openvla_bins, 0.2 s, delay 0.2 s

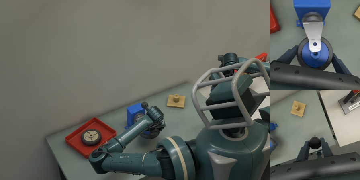R 383 -1 1859, -11 57 81, 94 -21 28, 34. L 68 192 1882, -8 41 91, 98 -15 16, 99. Base. Camera 1428, -1 -77 -64

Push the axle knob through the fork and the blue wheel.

128 128 128 128 128 128 54 125 124 133 128 128 128 204 128 128 128
